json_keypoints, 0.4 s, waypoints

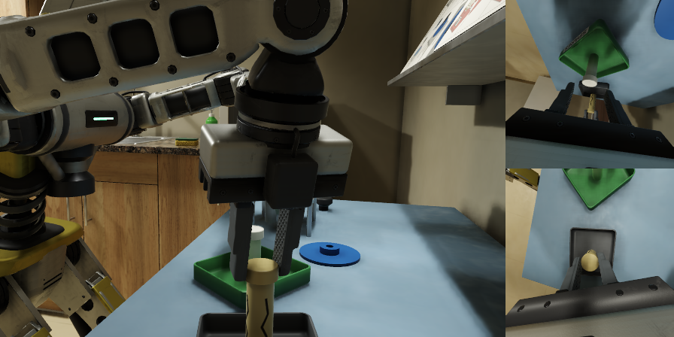R 481 -391 931, -12 23 -97, 89 45 0, 30. L 449 -174 932, -4 -64 -77, 100 -5 0, 56. Base. Camera 517 -711 1062, -14 98 -15, 99 14 2
{"right": {"points": [494.4, -418.5, 1047.4, 458.4, -402.2, 931.4, 502.9, -379.8, 931.4]}, "left": {"points": [453.1, -97.4, 1023.9, 486.4, -176.0, 931.4, 410.8, -171.9, 931.7]}, "base": [0.0, 0.0, 0.000]}

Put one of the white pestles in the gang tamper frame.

{"right": {"points": [494.9, -418.8, 1019.1, 464.3, -400.3, 902.9, 498.4, -383.2, 902.9]}, "left": {"points": [449.9, -120.1, 997.6, 484.1, -199.0, 905.8, 408.4, -194.9, 905.3]}, "base": [-0.2, 0.0, 0.000]}
